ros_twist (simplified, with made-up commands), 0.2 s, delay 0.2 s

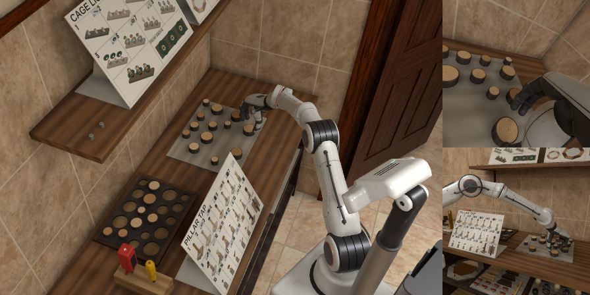R 803 -364 66, 6 8 -99, 96 -27 3, 66, tips 21 23 176, 34 110 178, 9 110 178, -14 57 94, -30 55 84. Base. Camera -177 746 1523, 49 -46 -74, -68 -73 1

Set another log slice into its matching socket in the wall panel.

twist: {linear: {x: 0.000, y: 0.000, z: 0.000}, angular: {x: 0.00, y: 0.00, z: 0.00}}
gripper: {position: 0.065}
thumb: {thumb_x: 0.000, thumb_y: 0.000, thumb_z: 0.000}
index: {index_x: 0.000, index_y: 0.000, index_z: 0.000}
middle: {middle_x: 0.000, middle_y: 0.000, middle_z: 0.000}
ring: {ring_x: 0.000, ring_y: 0.000, ring_z: 0.000}
little: {little_x: 0.000, little_y: 0.000, little_z: 0.000}
cmd_vel: {linear: {x: 0.000, y: 0.000}, angular: {z: 0.00}}
